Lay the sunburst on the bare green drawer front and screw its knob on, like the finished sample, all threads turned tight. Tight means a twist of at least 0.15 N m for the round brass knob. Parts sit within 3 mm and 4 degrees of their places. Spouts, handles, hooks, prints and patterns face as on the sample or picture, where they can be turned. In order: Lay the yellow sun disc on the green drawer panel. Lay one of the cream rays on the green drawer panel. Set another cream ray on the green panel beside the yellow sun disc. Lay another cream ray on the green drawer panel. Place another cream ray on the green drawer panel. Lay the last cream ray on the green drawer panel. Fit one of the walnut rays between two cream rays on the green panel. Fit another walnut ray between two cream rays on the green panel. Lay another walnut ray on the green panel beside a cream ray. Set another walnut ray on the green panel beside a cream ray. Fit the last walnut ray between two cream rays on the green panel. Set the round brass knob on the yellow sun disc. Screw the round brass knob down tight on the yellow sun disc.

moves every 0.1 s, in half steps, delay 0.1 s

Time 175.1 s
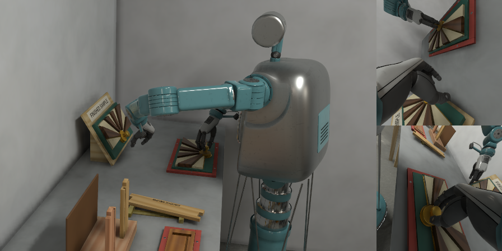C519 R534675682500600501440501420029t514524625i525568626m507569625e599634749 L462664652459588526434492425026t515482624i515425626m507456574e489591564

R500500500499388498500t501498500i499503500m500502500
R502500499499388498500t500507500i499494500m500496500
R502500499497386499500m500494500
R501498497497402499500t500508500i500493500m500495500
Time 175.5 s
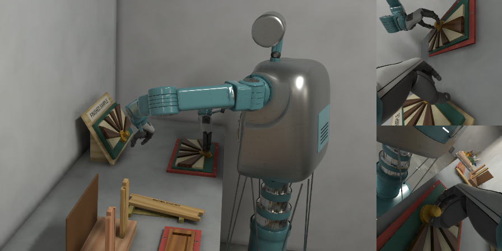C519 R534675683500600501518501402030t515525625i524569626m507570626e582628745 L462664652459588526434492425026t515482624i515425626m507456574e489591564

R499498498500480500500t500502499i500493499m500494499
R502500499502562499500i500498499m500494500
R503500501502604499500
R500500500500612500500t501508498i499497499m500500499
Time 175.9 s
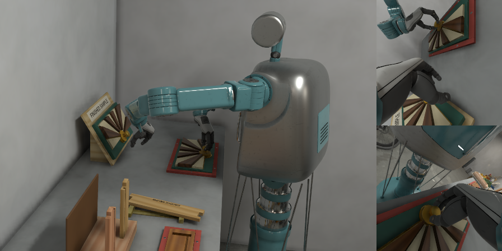C519 R534674682500600500516500401024t514526625i524564626m507565626e587629747 L462664652459588526434492425026t515482624i515425626m507456574e489591564

R500500500501614502500t502513498i499494499m499498498
R501500502501614502500t502516496i499492498m499496497e577532507
R502500499498612501500m500495498
R501500497498612501500t502510498i499494499m500496499
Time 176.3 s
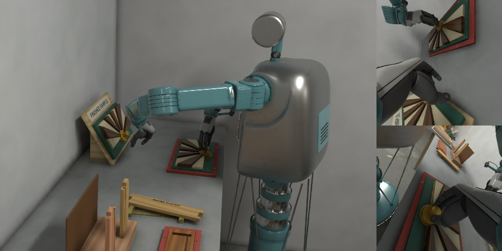C519 R534675683500600501438501422022t514528624i524565626m506566625e602636749 L462664652459588526434492425026t515482624i515425626m507456574e489591564

R499500498500612500500t501503500i499498500m500499500
R500498500501598502500t501499500i500501500m500501500
R500500500501522502500t500499500i500502500m500502500
R500502500500438500500t500498500i500502500m500502500
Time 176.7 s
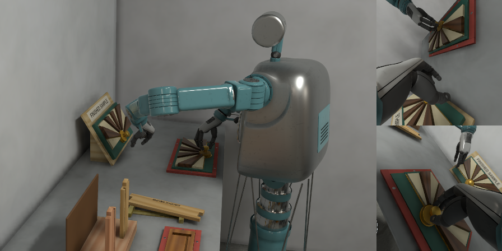C519 R534674682500600500402500480025t514527625i524566626m506567625e606645740 L462664652459588526434492425026t515482624i515425626m507456574e489591564

R500502500500396500500t500498500i500503500m500503500
R500500500499388498500t500495500i500506500m500505500
R500498500499386498500m500503500e445446529
R498498501497386499500t501497500
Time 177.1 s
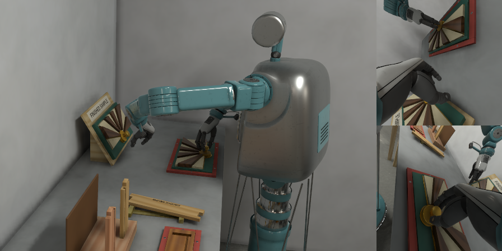C519 R534675682500600501440501420032t514523625i524570626m506571625e598632750 L462664652459588526434492425026t515482624i515425626m507456574e489591564

R498498501497386499500
R499498498500388500500t501506499i499495499m500497500
R499498498500388500500t500508499i499493499m500495500
R499498498499402498500t500507500m500495500
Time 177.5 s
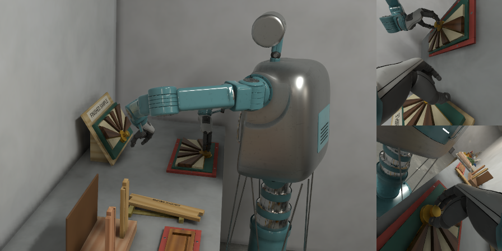C519 R534675682500600501519501402031t515524624i524570625m506570625e581627745 L462664652459588526434492425026t515482624i515425626m507456574e489591564

R500500500499478498500t500501500i500495500m500495500
R500500500500562500500t500498500i500496500m500495500
R503502501501604502500i500501500m500495500
R501502502501614502500t500503500i500499500m500499500
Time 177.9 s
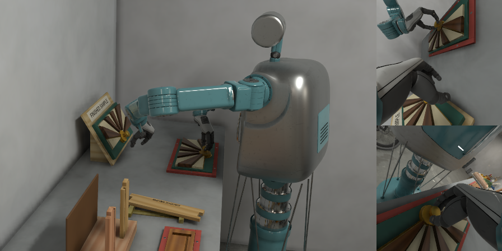C519 R534674682500600500517500401025t515525625i524565625m506565626e586628747 L462664652459588526434492425026t515482624i515425626m507456574e489591564

R498500501500614500500t501508499i500498500m500498499
R500500500500614500500t501512498i499495499m500496498
R500502500498614501500t501513497i499494498m500494497
R500500500499612503500t501509498i499496499m500495498
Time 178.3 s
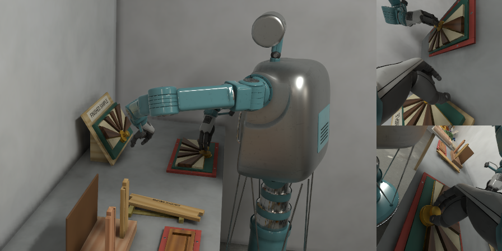C519 R534674682501600501438501422023t515527625i524565626m506565626e601634750 L462664652459588526434492425026t515482624i515425626m507456574e489591564

R500500500501612502500t500502500i500499500m500499500
R500500500501598502500t500499500i500501500m500501500
R500500500500522500500t500498500i500502500m500502500
R500500500500438500500t500497500i500502500m500502500
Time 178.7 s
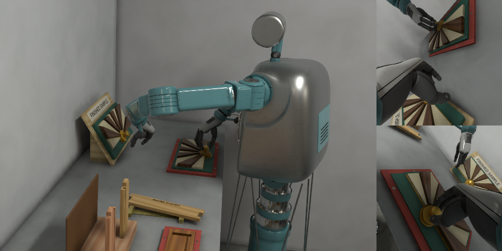C519 R534674682500600500402500480025t515526625i524566626m506566626e605643742 L462664652459588526434492425026t515482624i515425626m507456574e489591564

R501500502500396500500t501497500i500503500m500502500
R500500500500388500500t500495500i500506500m500506500
R500500500500386500500t500497500
R498498501498386501500i500503500m500503500
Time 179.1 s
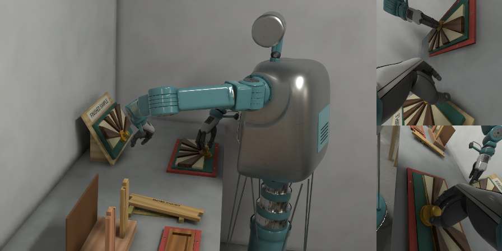C519 R534675682500600501440501420033t515522625i524570626m506571626e597630752 L462664652459588526434492425026t515482624i515425626m507456574e489591564

R497498499497386499500e427476483
R499498498499388498500t500505500i500496500m500496500
R499498498499388498500t500507500i500494500m500494500
R500498500500402500500
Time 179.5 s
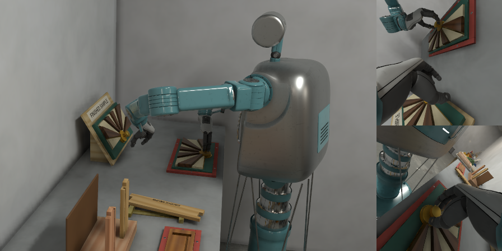C519 R534674682500600500518500402032t515523625i524570626m506571626e581625746 L462664652459588526434492425026t515482624i515425626m507456574e489591564

R500500500500478500500t500506500i500494500m500494500
R500500500500562500500t500501500i500494500m500494500
R503502501500604500500i500499500m500494500
R500502500500612500500t501506498i499498499m500498499
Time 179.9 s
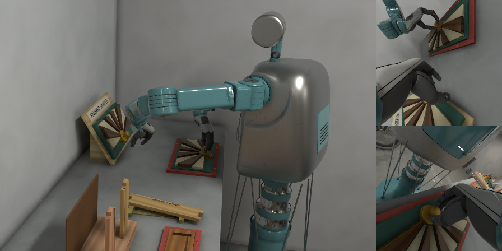C519 R534674682500600500516500401024t514526625i524565626m506565626e586627748 L462664652459588526434492425026t515482624i515425626m507456574e489591564

R500502500500614500500t502511497i499497499m500497498
R503502501500614500500t502516496i499494498m500495497
R502500499501612502500
R502500499501612502500t502513497
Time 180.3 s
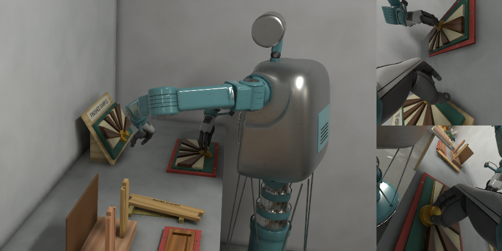C519 R534675683501600501438501421022t514528624i524565626m507565626e600632751 L462664652459588526434492425026t515482624i515425626m507456574e489591564

R500500500499614503500
R499500498499608503500
R500498500498568501500
R500498500500526500500
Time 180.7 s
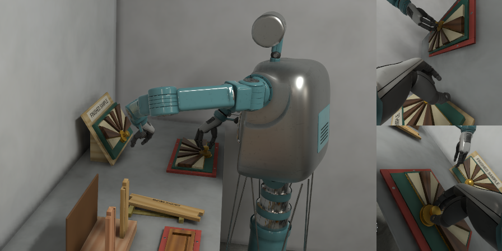C519 R534675682500600500401500487022t514528624i524565625m507565626e604645740 L462664652459588526434492425026t515482624i515425626m507456574e489591564

hold
hold
R499500498501494502500t502509498i499495499m499495498
R499500498501480502500t501503499i500498499m500498499
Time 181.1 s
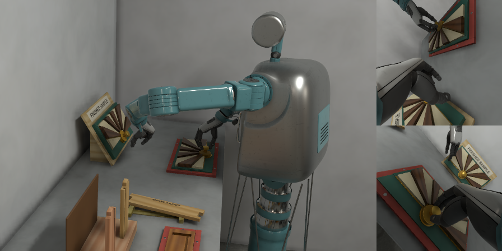C519 R534674682500600500400500491022t515528625i524565625m507565625e604645740 L462664652459588526434492425026t515482624i515425626m507456574e489591564

R500500500500450500500t500499500i500501500m500501500
R500502500499420498500i500502500m501502500
R502502499499402498500t500499500i500502500m500503500
R502500499500392500500t500498500i500503500m500503500
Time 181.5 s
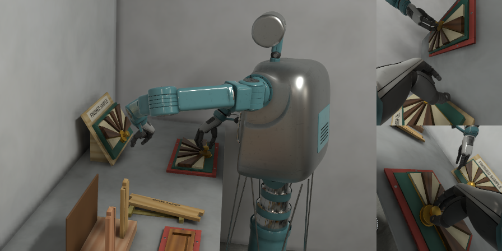C519 R534675682500600500414501450025t515526625i524566625m507567625e602635749 L462664652459588526434492425026t515482624i515425626m507456574e489591564

R500500500500388500500t500494500i500505500m500506500
R498498501499388498500t500495500
R498498501499388498500t500497500m500503500
R502498499497388499500t500505500i500497500m500496500
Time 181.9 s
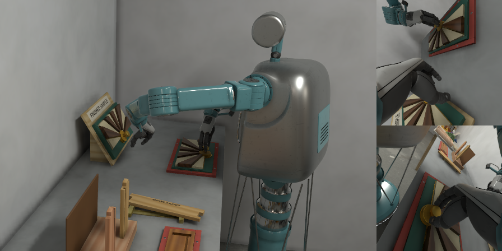C519 R534675683500600501477501403035t515522625i524571625m507572625e589625751 L462664652459588526434492425026t515482624i515425626m507456574e489591564

R501500497497388499500t500507500i500495500m500495500
R501500497500402500500i500495500m500495500
R501498497500478500500t500506500i500495500m500495500
R502500499502562499500t500500499i500495500m500495500
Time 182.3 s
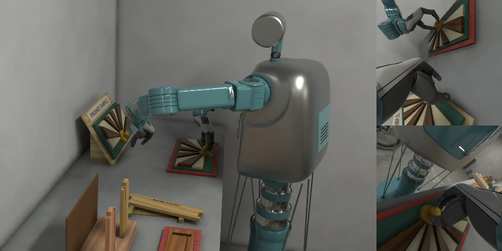C519 R534674682500600500546500411026t515526625i524567625m507567625e577623744 L462664652459588526434492425026t515482624i515425626m507456574e489591564

R503502501502604499500i500497500m500495500
R503500501500612500500t501505499m500499499
R501500502500610500500t502511498i499497499m500497498
R503502501498610501500t503515497i499495498m499495497
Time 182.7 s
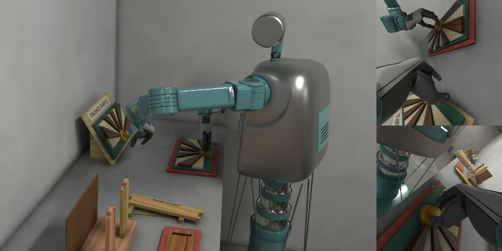C519 R534675682501600501475501403024t514526624i525565626m507565626e593626752 L462664652459588526434492425026t515482624i515425626m507456574e489591563

R502502499499610503500t503514497i498494498m499494498
R502500499501612502500t502511498i499495499m500495499
R501500497500614500500t501504500i500498500m500498500
R501500497499604503500t500499500i501500500m501500500
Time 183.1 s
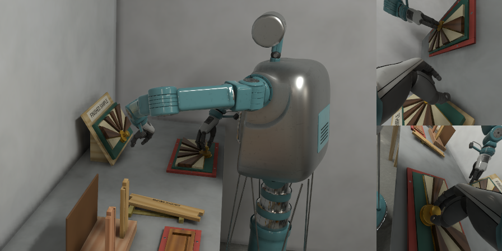C519 R534675683501600501413501451023t514528624i524565626m506566626e602637748 L462664652459588526434492425026t515482624i515425626m507456574e489591564

R502500499499532503500t500498500i500501500m500501500
R502500499500446500500t501498500i500502500m500502500
R500500500500398500500t501497500i500503500m500502500
R500500500498388501500t500495500i500506500m500505500
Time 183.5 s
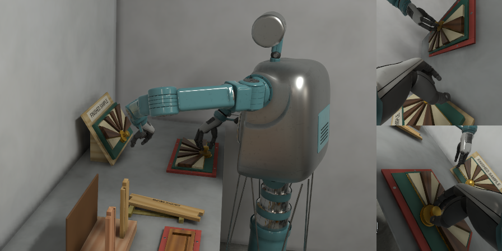C519 R534675682501600501412501452027t514525625i524567626m506568626e601634750 L462664652459588526434492425026t515482624i515425626m507456574e489591564

R498498501498390501500t501497500
R498498501498392501500
R497498499499390498500i499501500
R499498498499388498500t501504500i499497500m500497500
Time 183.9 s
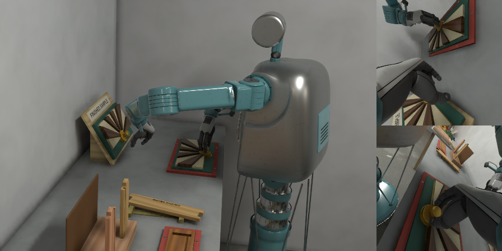C519 R534675683500600501474501404036t515522625i524572626m506572626e589623752 L462664652459588526434492425026t515482624i515425626m507456574e489591564

R501498497498388501500t500507500i500493500m500494500
R502498499498394501500
R500498500500462500500t500506500i500493500m500494500
R499500498502550499500t500500499i500493499m500494499
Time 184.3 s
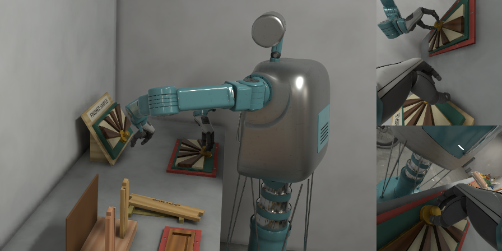C519 R534674682500600500547500411026t515526625i524566626m506567626e576621745 L462664652459588526434492425026t515482624i515425626m507456574e489591564

R502502499502600499500i500498499m500494499
R501502502500610500500t500506498i499497499m500498499
R499500503500610500500t502513498i499497499m500497499
R501500502498610501500t502516497i499494499m500495498e575534513
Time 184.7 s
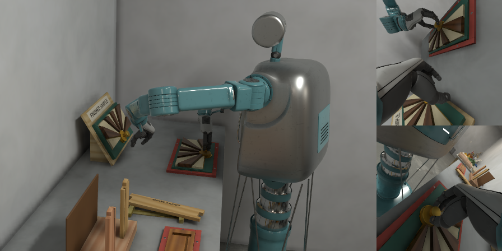C519 R534675682501600501480501402023t515526624i524564625m507565626e591624753 L462664652459588526434492425026t515482624i515425626m507456574e489591563

R502500499499610503500i499493498
R502500499501610502500t501512497e551564472
R501500497500612500500t501505499i499497499m500497499
R500500500500610500500t501499500i500501500m499500500
